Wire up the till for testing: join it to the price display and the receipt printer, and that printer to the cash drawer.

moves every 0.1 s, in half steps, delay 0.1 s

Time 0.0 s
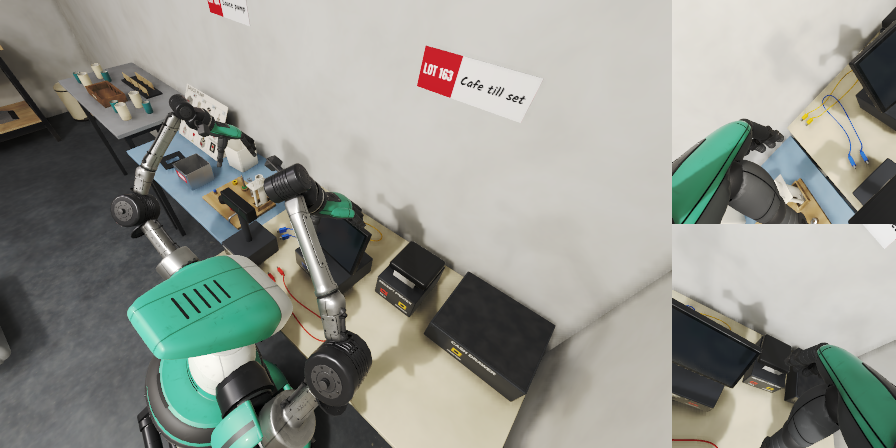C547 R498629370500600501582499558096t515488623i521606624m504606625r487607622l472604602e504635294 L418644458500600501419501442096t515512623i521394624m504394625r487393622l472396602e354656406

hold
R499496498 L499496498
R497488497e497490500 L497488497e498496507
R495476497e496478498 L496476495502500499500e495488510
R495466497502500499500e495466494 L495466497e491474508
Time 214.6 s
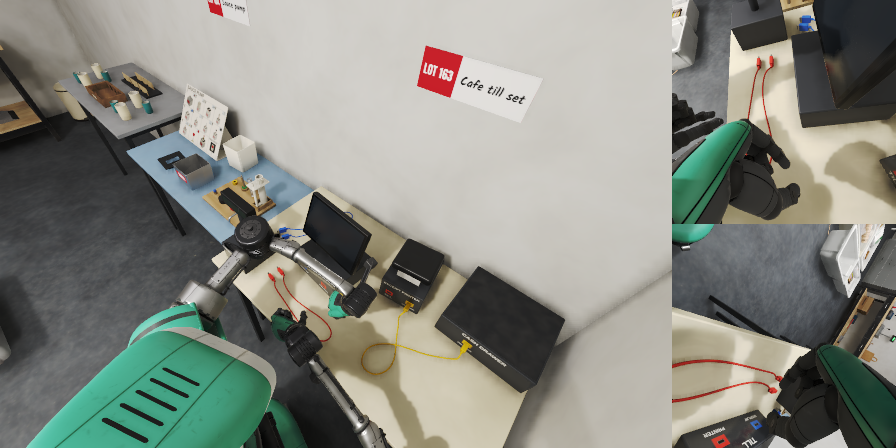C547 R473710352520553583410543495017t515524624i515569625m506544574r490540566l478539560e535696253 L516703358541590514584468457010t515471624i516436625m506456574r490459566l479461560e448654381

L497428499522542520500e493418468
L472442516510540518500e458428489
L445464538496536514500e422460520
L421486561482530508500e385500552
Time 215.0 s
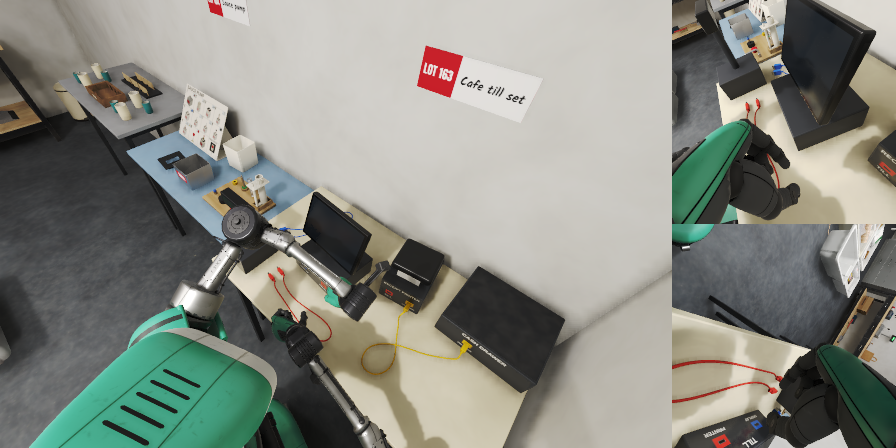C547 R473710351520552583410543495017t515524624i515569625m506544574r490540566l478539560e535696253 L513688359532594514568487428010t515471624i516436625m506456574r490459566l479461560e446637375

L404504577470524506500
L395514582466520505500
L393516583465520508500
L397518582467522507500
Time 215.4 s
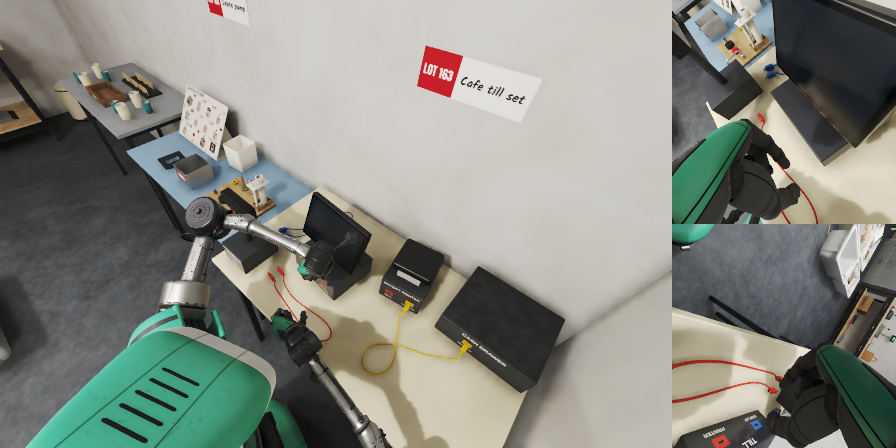C547 R473710352520553583410543495017t515524624i515569625m506544574r490540566l478539560e535696253 L492689374528595488555473421010t515471624i516436625m506456574r490459566l479461560e418643387

L402520578471526508500
L409528569479534507500
L421536561489540506500
L435546550500550506500
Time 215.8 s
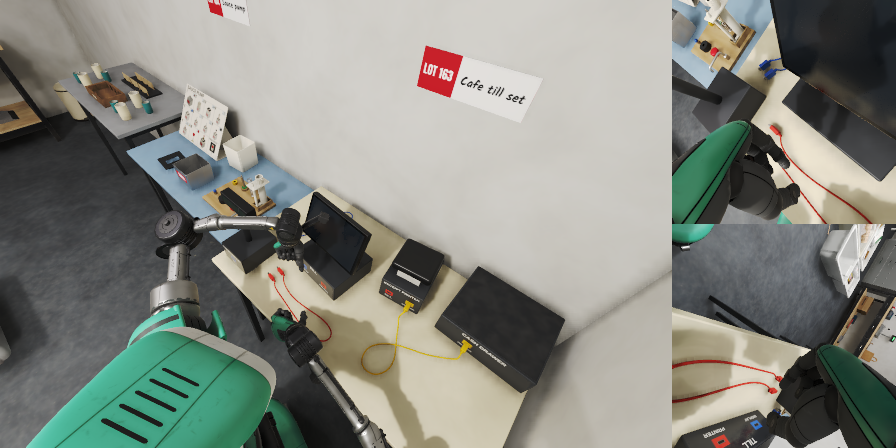C547 R473710351520553583410543495017t515524624i515569625m506544574r490540566l478539560e535696253 L471694389519591464539460417010t515471624i516436625m506456574r490459566l479461560e392658388

L446552540510558505500
L452556533513564502500
L453558531515564501500
L455558528517564500500e436554456
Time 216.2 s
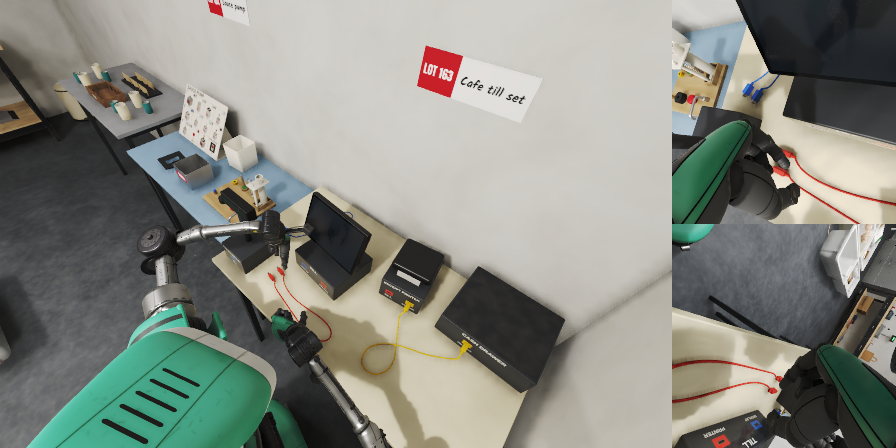C547 R473710351520553583410543495017t515524624i515569625m506544574r490540566l478539560e535696253 L459706397501594465501465406010t515471624i516436625m506456574r490459566l479461560e377669383

L457558528517562500500e437556452
L463556523515552499500
L470550517511542501500
L480538511506528500500
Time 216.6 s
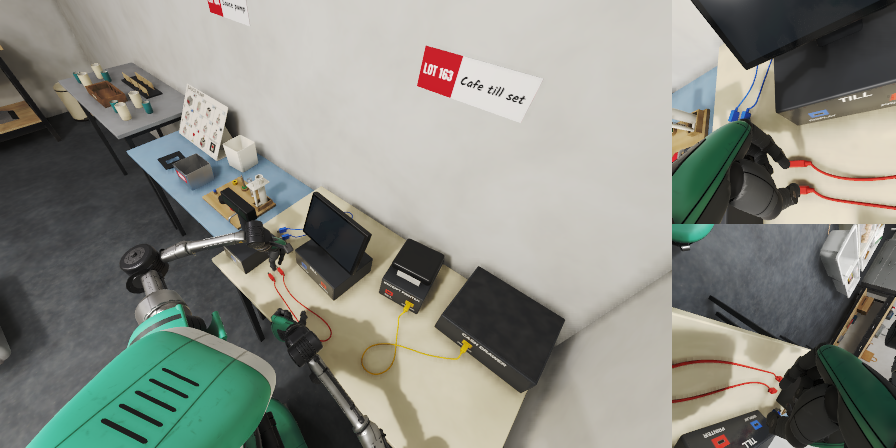C547 R473710351520553583410543495017t515524624i515569625m506544574r490540566l478539560e535696253 L450717403490597477465475410010t515471624i516436625m506456574r490459566l479461560e364679374

L491526505504514501500
L496514501
hold
hold
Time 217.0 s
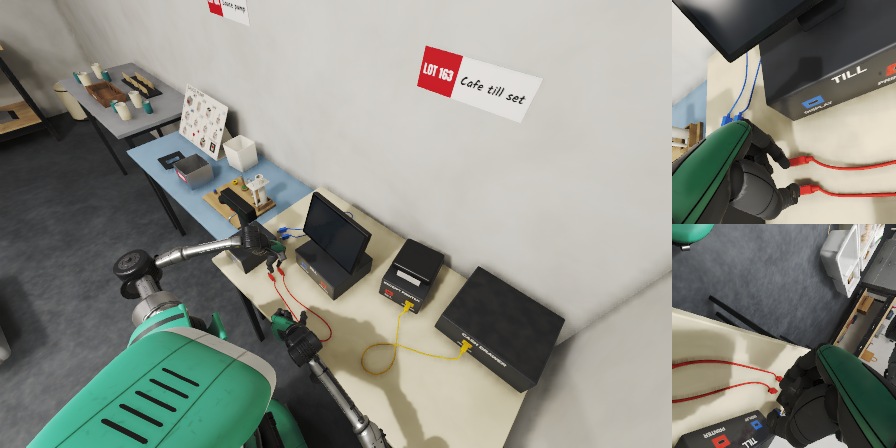C547 R473710351520553583410543495017t515524624i515569625m506544574r490540566l478539560e535696253 L447723405486597482453478414010t515471624i516436625m506456574r490459566l479461560e361681370

hold
R510488505496498495500 L503486501501500497500t500502500i500498500
R525472512492494488500 L506470504503500497500
R544450525485488480500 L511446507504500494500e507502508
R560432534478484474500 L515424507506500494500i499499500e516500516
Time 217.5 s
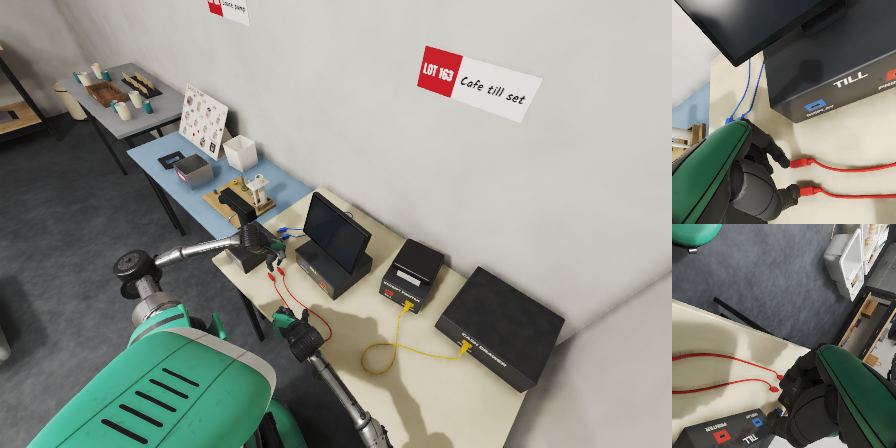C547 R475708353521554582412546492017t515524624i515569625m506544574r490540566l478539560e535692255 L448720405488598483453479414012t515472624i516434625m506456574r490459566l479461560e361681370

R566424539476482468500 L518404511510500492500
R565424535476484468500 L522390514511500490500
R549442526481488477500 L523386511511500490500
R531462517488492485500 L523388511511500490500
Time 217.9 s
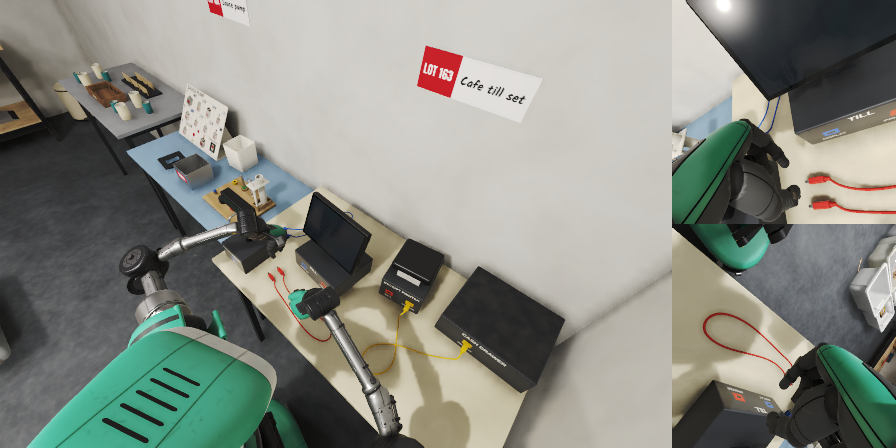C547 R487695359523561576423559475017t515524624i515570625m506544574r490540566l478539560e533674265 L451704407493599489453486413012t515473624i515434625m506456574r490459566l479461560e365679374

R515482507495496491500 L520400510509502490500
R505492502 L518414509508502491500
R500498500 L513438506506500494500
L508460504
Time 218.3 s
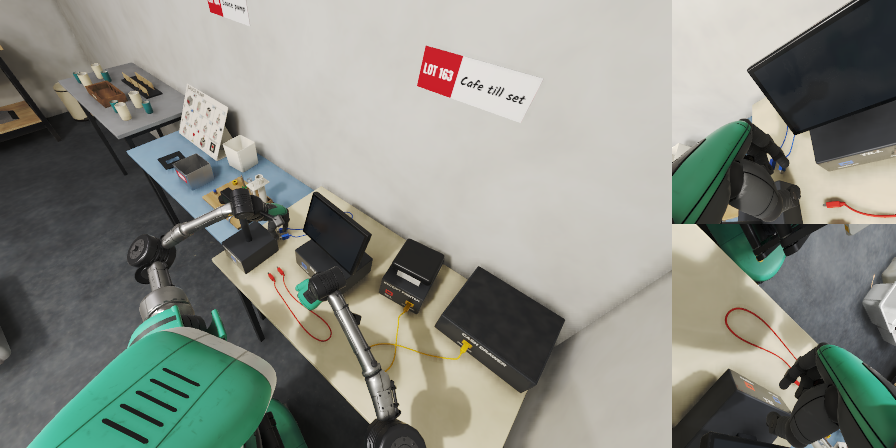C547 R493688362525565572431564466017t515524624i515570625m506544574r490540566l478539560e531669269 L457679410501600497451498413012t515473624i515434625m506456574r490459566l479461560e371672379

L503480503
hold
L500500500502500499500
hold
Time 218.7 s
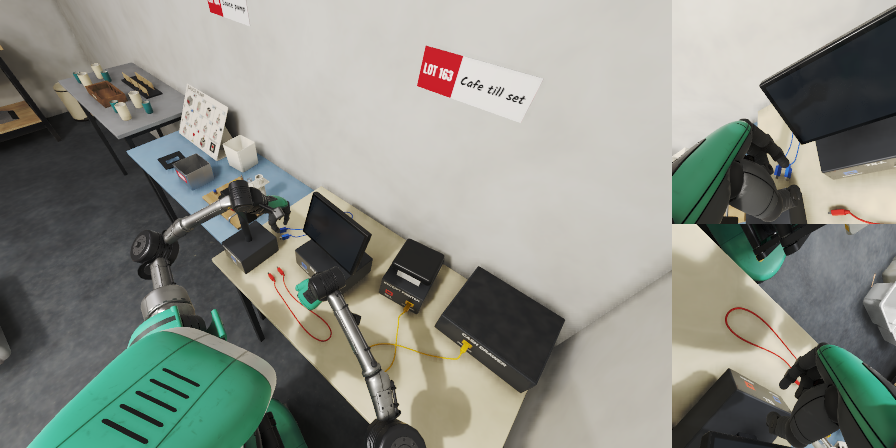C547 R493688362525565572431564466017t515524624i515570625m506544574r490540566l478539560e531669269 L458674411502600498451499413012t515473624i515434625m506456574r490459566l479461560e373670381

hold
B500499500
B502490500
B506476499
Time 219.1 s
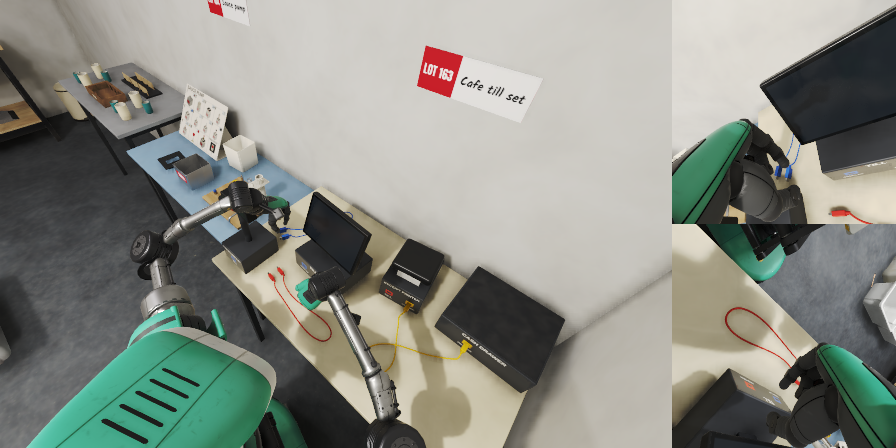C547 R493688362525565572431564466017t515524624i515570625m506544574r490540566l478539560e531669269 L458674411503600499451500413012t515473624i515434625m506456574r490459566l479461560e373670380

B510462499
R511498490501500502500 B511455499
B510457499
B507468499
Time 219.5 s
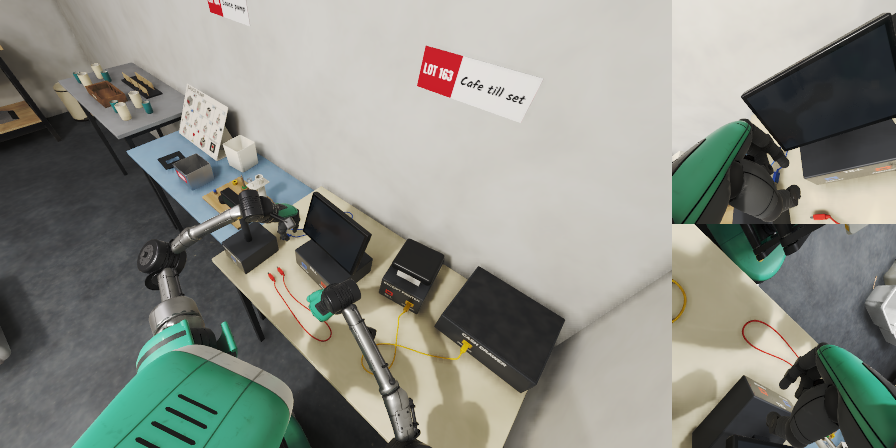C547 R504688352525565572431564466017t515524624i515570625m506544574r490540566l478539560e541669259 L469674401503600499451500413012t515473624i515434625m506456574r490459566l479461560e383670371

B504485499
hold
hold
hold
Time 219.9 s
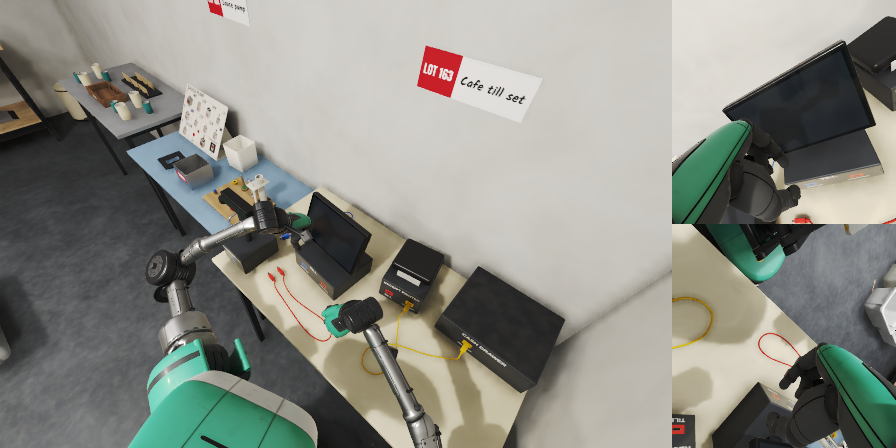C547 R512688344525565572431564467017t515524624i515570625m506544574r490540566l478539560e548669252 L476673393502600499451501413012t515473624i515434625m506456574r490459566l479461560e390670365

hold
R506498494
hold
hold
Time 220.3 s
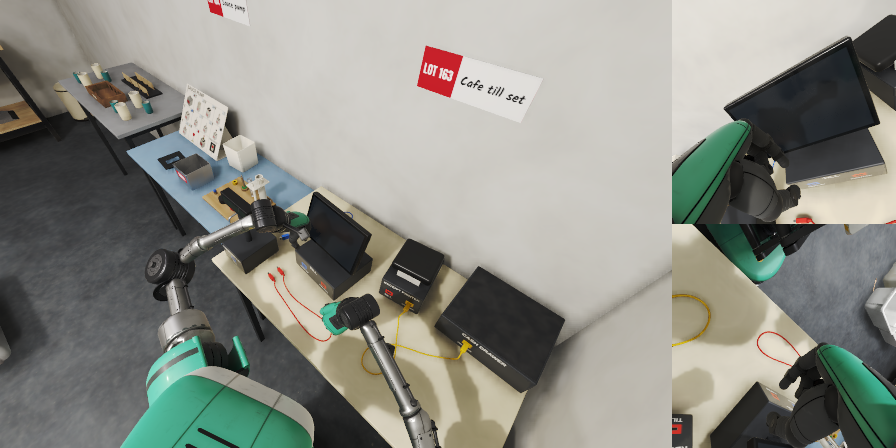C547 R511688345525565572431564467017t515524624i515570625m506544574r490540566l478539560e548669253 L475674395503600499451500413012t515473624i515434625m506456574r490459566l479461560e390670365

hold
hold
L492512501
L481530507
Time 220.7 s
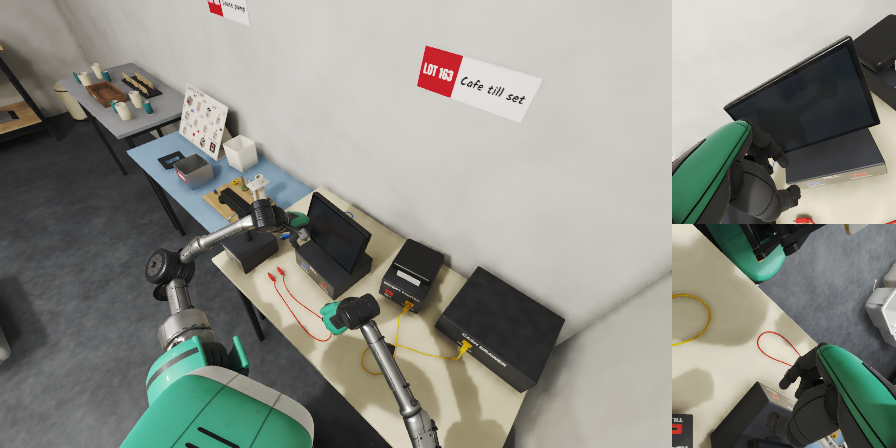C547 R510688346525565572431564466017t515524624i515570625m506544574r490540566l478539560e548669253 L475674395503600499451500413012t515473624i515434625m506456574r490459566l479461560e390670365

L465554514
L452576519
L438596524e441558440
L433610526e442560429
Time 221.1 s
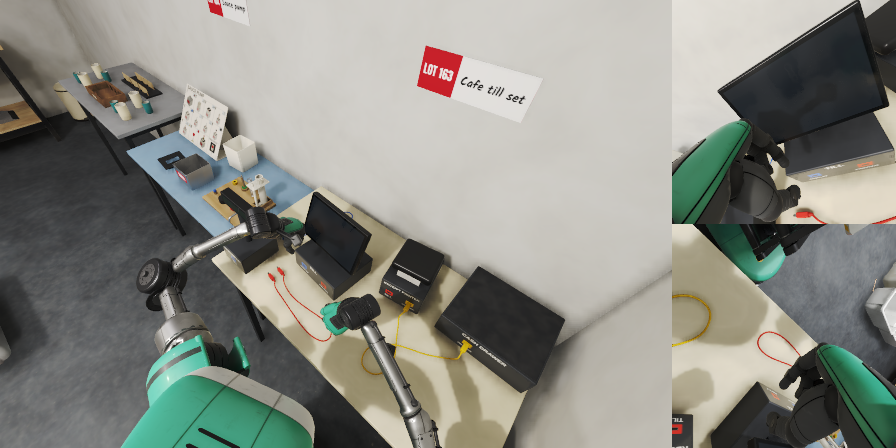C547 R511688346525565572431564466017t515524624i515570625m506544574r490540566l478539560e548669252 L468685398502600499451500413012t515473624i515434625m506456574r490459566l479461560e382677359

L431614526e448554425
L433612526e455542425
L442600522e464530434
L455584518500498500500e474520450
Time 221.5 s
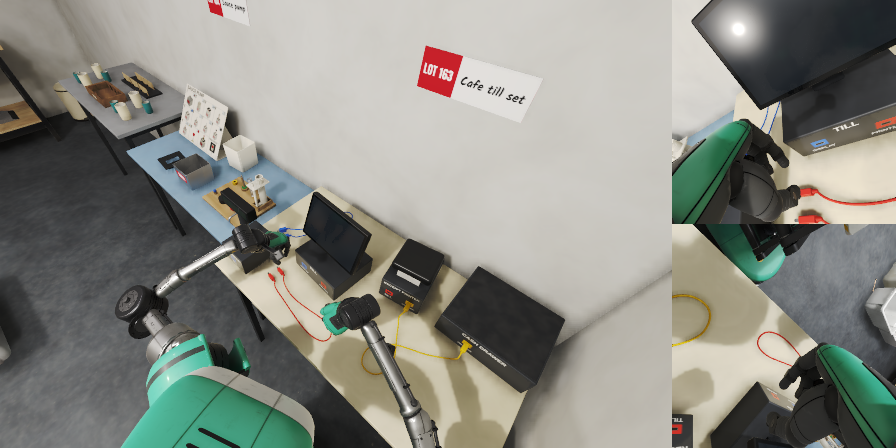C547 R511688346525565572431564466017t515524624i515570625m506544574r490540566l478539560e548669253 L454709403502600499451500413012t515473624i515434625m506456574r490459566l479461560e371688343

L472560510e488512470
L486536507e492504484
L494518502e497504492
hold
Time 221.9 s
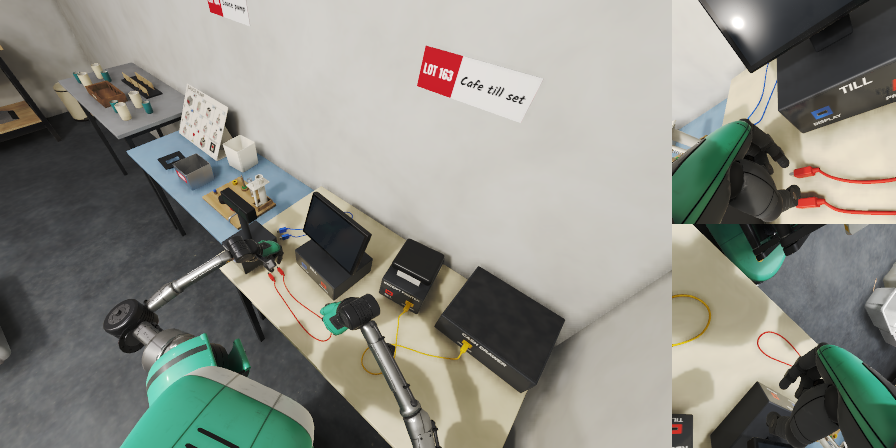C547 R510688346525565572431564466017t515524624i515570625m506544574r490540566l478539560e548669252 L447722406502600498451500413012t515473624i515434625m506456574r490459566l479461560e367691336

hold
L500498500
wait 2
L503506503
L505514509
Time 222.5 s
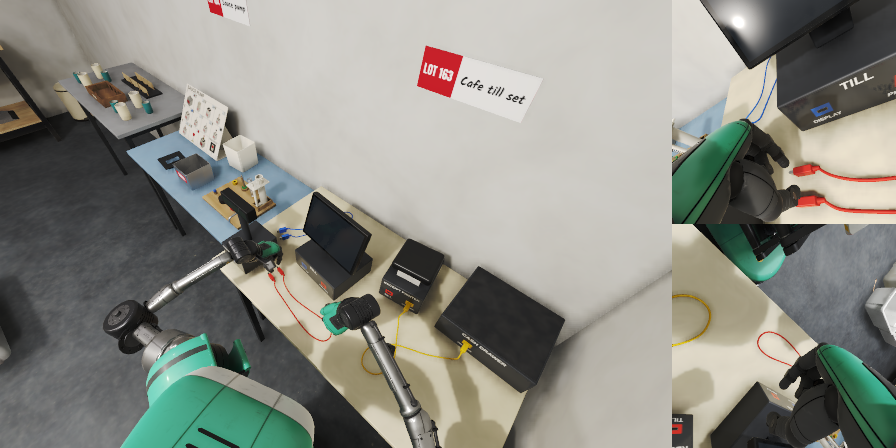C547 R511688346525565572431564466017t515524624i515570625m506544574r490540566l478539560e548669253 L447724406502600499452500413012t515473624i515434625m506456574r490459566l479461560e367692335

L507526514501502502500
L508532516
L507534514
L505530509502500499500t500498500i500503500e503504503
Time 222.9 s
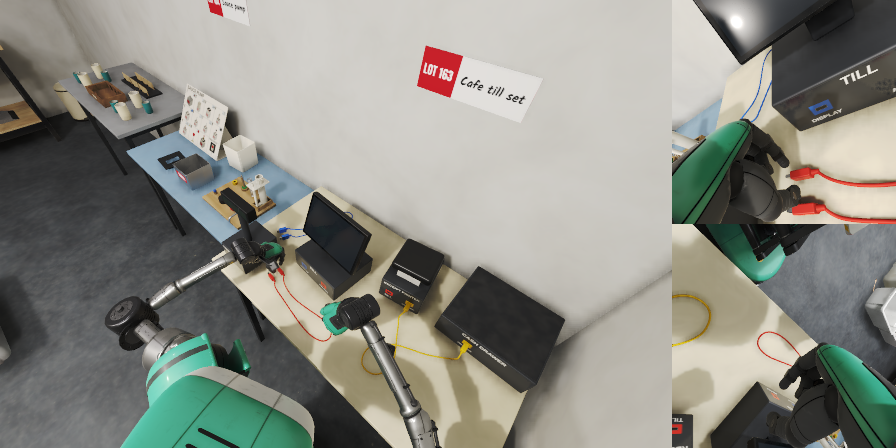C547 R511688346525565572431564466017t515524624i515570625m506544574r490540566l478539560e548669253 L448729409501600499451499413012t515473624i515434625m506456574r490459566l479461560e368690338

L501522504t500496500i501505500e504508501
L500514500t500496500
Li500503499
Lt501492498i501508498m500500498r500500498l500500498
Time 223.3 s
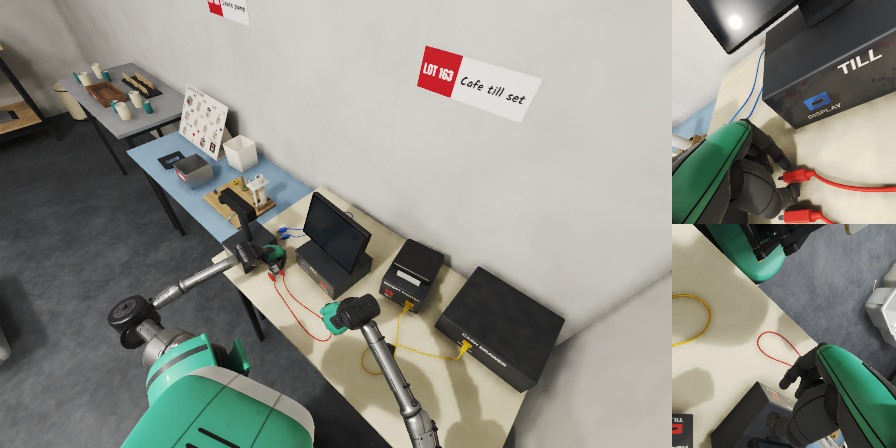C547 R511688346525565572431564466017t515524624i515570625m506544574r490540566l478539560e548669253 L449734410501600499451500413008t515470624i516437625m506456574r490459566l479461560e368691338

Lt500501500i500501500m499500500r500501500l501500500
Lt500496499i500504499m500500499r500500499l500500499
Lt500490497i501510497m500500497r500500498l500499498
Lt502482494i503517493r500500497l500500497
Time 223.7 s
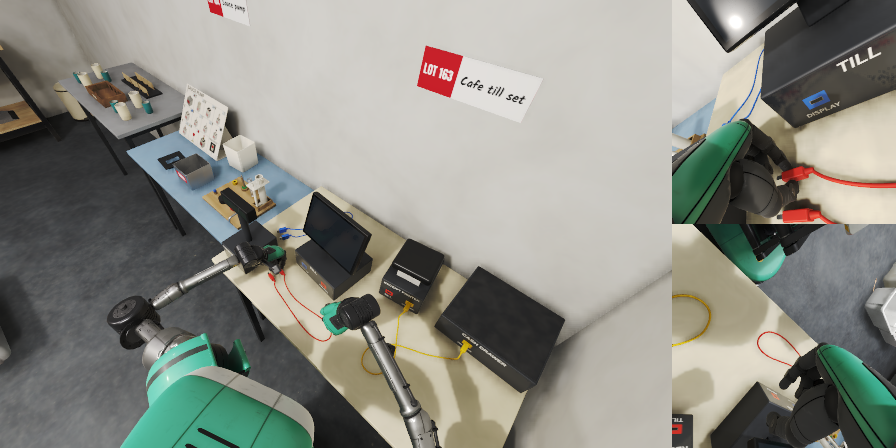C547 R511688346525565572431564466017t515524624i515570625m506544574r490540566l478539560e548669253 L449734410502600499451500413003t516467624i516441625m506456574r490460565l479461559e368691338

Lm500500497r500500497l501500497
L500500500m500500497r500500497l501499498
Li502515494m500500497r500500497l501499498
Lm500500497r500500497l500500498
